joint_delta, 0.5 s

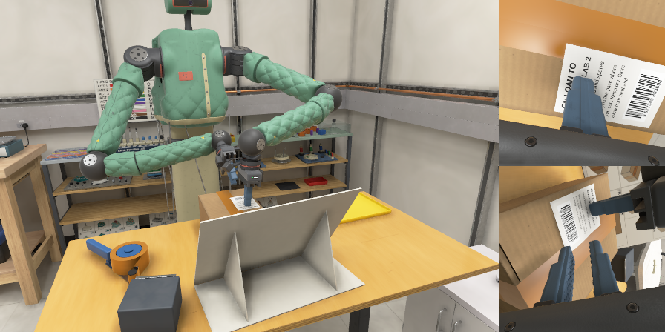R joints 39 27 -77 121 -13 -91 -13, 652 38 172, 85 0 -53, 53 0 85, 18. L joints 70 32 -90 94 74 -76 -27, 779 50 129, 0 -10 -99, -100 0 0, 0. Torso joints 829. Base. Camera 1733 -238 570, -91 29 -30, 31 95 -3

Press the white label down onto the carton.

R490609523633523475492520 L502520488556490501539501 B500500500
